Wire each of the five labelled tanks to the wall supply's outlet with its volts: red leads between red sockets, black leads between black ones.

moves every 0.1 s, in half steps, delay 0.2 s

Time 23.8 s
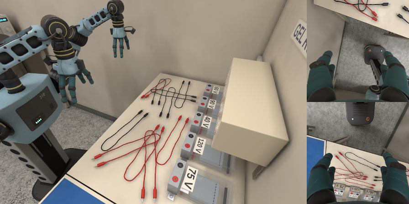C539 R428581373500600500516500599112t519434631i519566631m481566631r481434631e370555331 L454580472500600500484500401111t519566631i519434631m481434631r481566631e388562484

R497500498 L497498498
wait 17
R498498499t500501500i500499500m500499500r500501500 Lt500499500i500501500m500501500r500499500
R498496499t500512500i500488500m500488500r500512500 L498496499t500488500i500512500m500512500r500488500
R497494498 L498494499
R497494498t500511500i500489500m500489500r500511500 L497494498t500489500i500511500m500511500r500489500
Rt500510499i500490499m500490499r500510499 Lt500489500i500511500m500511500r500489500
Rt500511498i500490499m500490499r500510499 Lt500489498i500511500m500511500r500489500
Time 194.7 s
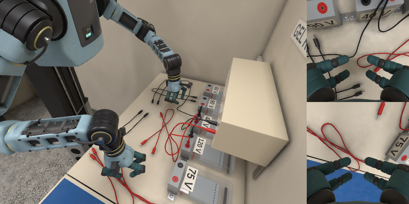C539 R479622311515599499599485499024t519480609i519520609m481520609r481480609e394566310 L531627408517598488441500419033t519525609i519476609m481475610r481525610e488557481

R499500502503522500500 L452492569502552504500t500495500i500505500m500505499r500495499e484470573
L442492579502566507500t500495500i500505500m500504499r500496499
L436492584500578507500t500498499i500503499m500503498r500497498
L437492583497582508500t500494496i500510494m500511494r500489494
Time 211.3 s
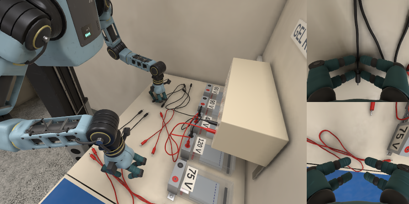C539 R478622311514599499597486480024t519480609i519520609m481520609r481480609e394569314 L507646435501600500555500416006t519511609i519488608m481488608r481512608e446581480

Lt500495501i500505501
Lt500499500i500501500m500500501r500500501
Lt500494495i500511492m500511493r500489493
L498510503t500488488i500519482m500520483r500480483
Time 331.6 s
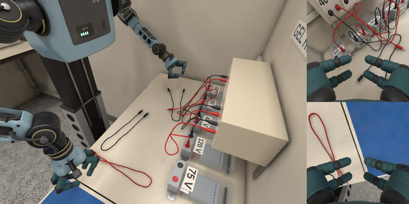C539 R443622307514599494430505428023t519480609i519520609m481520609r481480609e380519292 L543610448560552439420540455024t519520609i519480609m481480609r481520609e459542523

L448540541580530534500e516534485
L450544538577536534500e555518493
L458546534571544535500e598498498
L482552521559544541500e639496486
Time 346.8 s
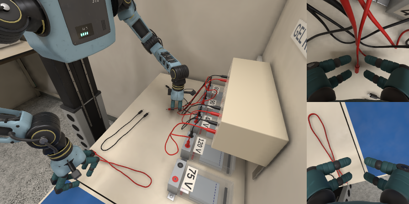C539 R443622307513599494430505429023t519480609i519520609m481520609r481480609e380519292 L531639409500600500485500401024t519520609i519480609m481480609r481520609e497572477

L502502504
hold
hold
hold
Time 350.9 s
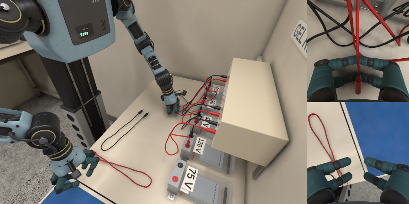C539 R443622307513599494430505429023t519480609i519520609m481520609r481480609e380519292 L531645409535593492479500402000t519504608i519494608m481495604r481505604e486576483

Lt500487489i500520481m500511491r500488491
Lt500486487i500522478m500513488r500487488
Lt500485485i500523474m500515485r500485485
Lt500484484i500523473m500516484r500484484
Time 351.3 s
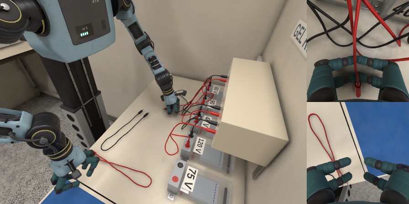C539 R443622307513599494430505429023t519480609i519520609m481520609r481480609e380519292 L531645409535593492479500402000t519504608i519495609m481496604r481504604e486576483

Li500523473
hold
L499498502t500490490i500518481m500511490r500489490
L498498503t500504498i500502494m500498500r500502500
L498496503t500515501i500488500m500487504r500514504
L498496503t500515502i500485501m500485505r500515505
L498494503
L496496502m500490503r500510503
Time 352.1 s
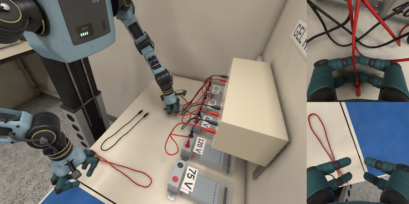C539 R443622307513599494430505429023t519480609i519520609m481520609r481480609e380519292 L531645409535593492479500402000t519508607i519493607m481493605r481507605e486576483

L495488504t500502500m500492502r500508502
L490480503m500494502r500506502
L488468503m500498501r500502501
L486464505m500501500r500498500
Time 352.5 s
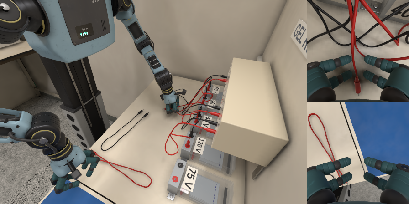C539 R443622307513599494430505429023t519480609i519520609m481520609r481480609e380519292 L531644409535593492479500402023t519519609i519480609m481480609r481520609e486576484

L489472505m500503500
hold
hold
hold
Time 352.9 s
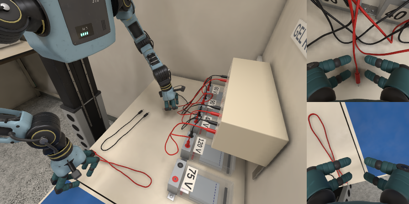C539 R443622307513599494430505429023t519480609i519520609m481520609r481480609e380519292 L529638410535593492479500402024t519520609i519480609m481478609r481522609e485575486

hold
hold
L499498502
hold
L499498502
L499498502
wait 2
L494506505503494512500
L491512508505488526500
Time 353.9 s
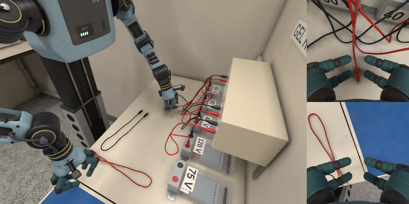C539 R443622307513599494430505429023t519480609i519520609m481520609r481480609e380519292 L529638410535593492479500402024t519520609i519480609m481480609r481521609e485575486

L488516509507484538500e516504472
L488518509506482539500
L490522507504488528500
L494528505
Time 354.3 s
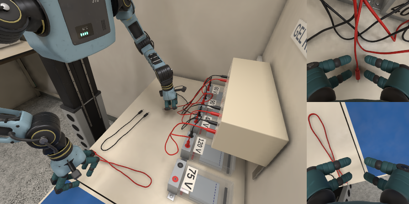C539 R443622307513599494430505429023t519480609i519520609m481520609r481480609e380519292 L527639410525597496484500401024t519520609i519480609m481480609r481521609e486575483

L496528505501498506500
L498524503
L499514502
hold
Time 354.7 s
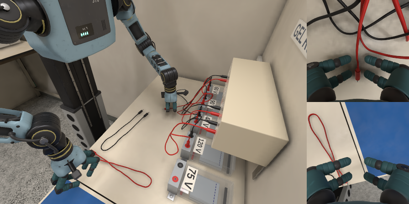C539 R443622307513599494430505429023t519480609i519520609m481520609r481480609e380519292 L526644411512599499489500401024t519520609i519480609m481480609r481521609e487576480

hold
hold
L499506502t500495500i500505500m500505500r500495500
L499508502
Lt500495500i500505500
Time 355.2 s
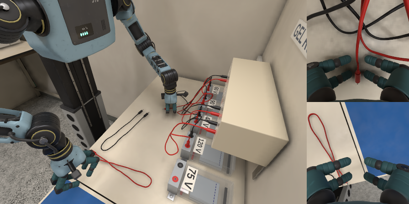C539 R443622307513599494430505429023t519480609i519520609m481520609r481480609e380519292 L526646411512599499490500401024t519520609i519480609m481480609r481520609e487576480

Lt500495500i500505500m500504501r500496501
Lt500495500i500505500m500504501r500497501
Lt500495500i500505500m500503502r500497502
Lt500495500i500505500m500498502r500502502
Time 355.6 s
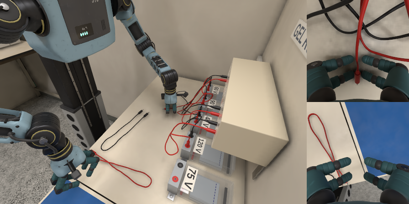C539 R443622307513599494430505429023t519480609i519520609m481520609r481480609e380519292 L526646411511599499490500401013t519514609i519485609m481486607r481515607e487577479

Lt500495500i500505500
Lt500495500i500505500
Lt500496500i500505500
Lt500495500i500505500
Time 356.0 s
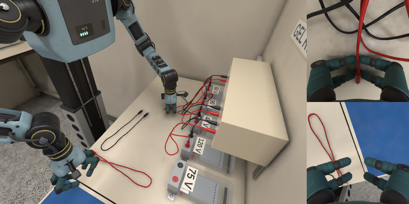C539 R443622307513599494430505429023t519480609i519520609m481520609r481480609e380519292 L526646411511599499490500401002t519509609i519490609m481488608r481513608e487577479

Lt500494499i500506499
Li500506499
Lt500498498i500503498m500498502r500502502
Lt500492492i500513489m500509495r500491495
